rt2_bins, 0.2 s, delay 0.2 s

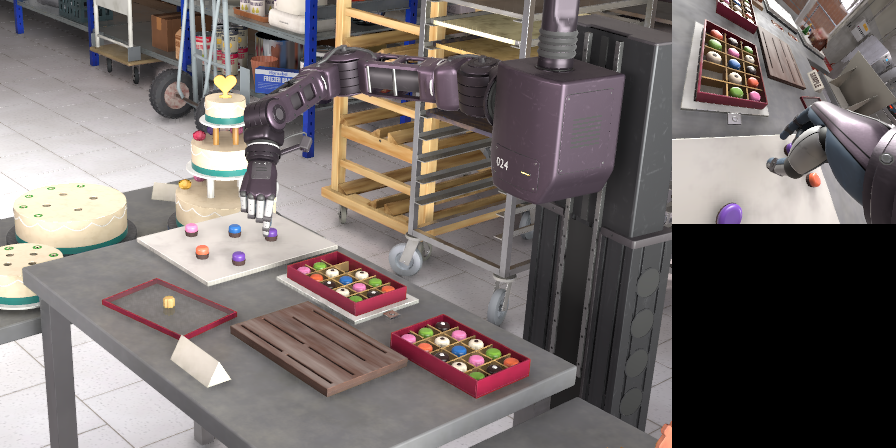R 474 -256 68, 0 0 -100, 55 83 0, 19, tips 13 18 104, 13 61 105, 5 36 62, -8 34 55, -18 33 50. Base. Camera 1372 1408 828, -49 -79 -37, -85 52 3

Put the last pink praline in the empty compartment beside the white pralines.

0 145 96 128 128 128 119 196 128 128 128 128 128 128 128 128 128 128 128 128 128 128 128 128 128 128
